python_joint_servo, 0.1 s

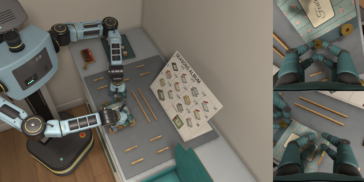R joints 75 1 -88 55 -79 49 -131, 547 157 74, 7 64 -77, 100 -9 1, 17, tips 19 -16 131, 19 17 131, -19 16 131, -19 -16 131. L joints 80 63 -93 114 -99 81 -101, 427 248 61, 0 0 -100, -89 -46 0, 17, tips 19 15 130, 19 -18 131, -19 -6 126, -19 4 126. Torso joints 673. Base. Camera 903 -374 1132, -30 53 -79, 84 54 4
right.servo_j([1.301, 0.016, -1.532, 0.955, -1.381, 0.863, -2.286])
right.gripper.move(0.017)
right.move_thumb(0.019, -0.016, 0.131)
right.move_index(0.019, 0.017, 0.131)
right.move_middle(-0.019, 0.016, 0.131)
right.move_ring(-0.019, -0.016, 0.131)
left.servo_j([1.399, 1.096, -1.623, 1.988, -1.730, 1.411, -1.757])
left.gripper.move(0.017)
left.move_thumb(0.019, 0.015, 0.130)
left.move_index(0.019, -0.018, 0.131)
left.move_middle(-0.019, -0.006, 0.126)
left.move_ring(-0.019, 0.004, 0.126)
torso.move(0.673)
base.move(0.000, 0.000, 0.000)

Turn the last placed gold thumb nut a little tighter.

right.servo_j([1.288, 0.005, -1.530, 0.931, -1.376, 0.863, -2.305])
right.move_thumb(0.019, -0.016, 0.130)
right.move_index(0.019, 0.016, 0.132)
right.move_middle(-0.019, 0.020, 0.133)
right.move_ring(-0.019, -0.017, 0.132)
left.servo_j([1.401, 1.092, -1.622, 1.974, -1.723, 1.412, -1.856])
left.gripper.move(0.002)
left.move_thumb(0.019, -0.002, 0.122)
left.move_index(0.019, 0.010, 0.118)
left.move_middle(-0.019, 0.007, 0.119)
left.move_ring(-0.019, -0.009, 0.119)
